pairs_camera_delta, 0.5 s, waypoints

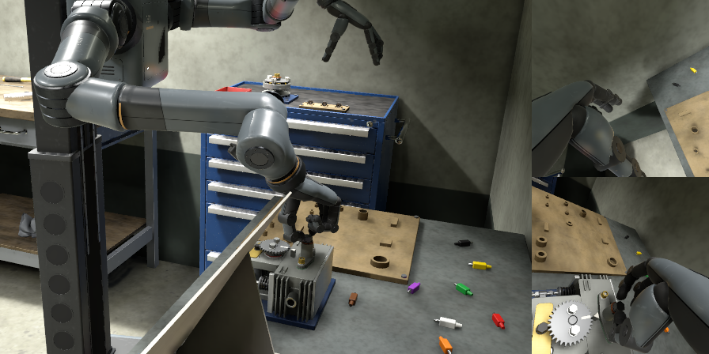R 73 106 990, -1 94 35, 85 -17 49, 7, tips 17 30 108, 25 62 109, 6 44 74, -13 40 66. L 203 -283 1373, -4 95 32, -99 -7 7, 96, tips 17 13 122, 29 -106 123, 6 -107 125, -18 -107 121. Base. Camera 522, 4 -95 -32

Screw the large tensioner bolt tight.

R: position x=+2 y=+3 z=+2 rotation rx=+0.6 ry=-17.7 rz=-5.7 grip=-6 thumb thumb_x=+0 thumb_y=+4 thumb_z=+0 index index_x=-1 index_y=-6 index_z=-1 middle middle_x=+0 middle_y=+0 middle_z=-1 ring ring_x=+0 ring_y=+0 ring_z=-1 | L: position x=+1 y=+1 z=+0 | base forward=+0 left=+0 turn_left=+0.0
